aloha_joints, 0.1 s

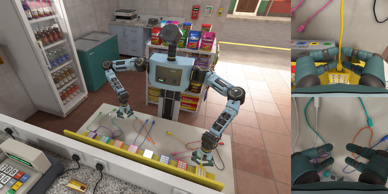R joints 54 81 -87 132 63 -70 -71, 313 -285 95, 0 0 -100, -59 81 0, 25, tips 19 -21 109, 19 21 109, -19 21 109, -19 -21 109. L joints 92 54 -120 84 92 -58 -59, 519 340 101, 8 0 -100, -2 100 0, 4, tips 19 11 108, 19 -9 107, -19 -13 108, -19 13 108. Torso joints 783. Base. Camera 1124 198 1013, -75 -28 -61, -35 94 0
[1.609, 0.944, -2.101, 1.468, 1.610, -1.008, -1.028, 0.04, 0.019, 0.011, 0.108, 0.019, -0.009, 0.107, -0.019, -0.013, 0.108, -0.019, 0.013, 0.108, 0.946, 1.412, -1.519, 2.297, 1.097, -1.221, -1.232, 0.23, 0.019, -0.021, 0.109, 0.019, 0.021, 0.109, -0.019, 0.021, 0.109, -0.019, -0.021, 0.109, 0.783, 0.000, 0.000, 0.000]

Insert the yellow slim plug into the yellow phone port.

[1.607, 0.941, -2.100, 1.464, 1.613, -1.011, -1.031, 0.20, 0.019, 0.018, 0.109, 0.019, -0.019, 0.109, -0.019, -0.018, 0.109, -0.019, 0.018, 0.109, 0.946, 1.413, -1.520, 2.299, 1.097, -1.221, -1.231, 0.23, 0.019, -0.021, 0.109, 0.019, 0.021, 0.109, -0.019, 0.021, 0.109, -0.019, -0.021, 0.109, 0.783, 0.000, 0.000, 0.000]
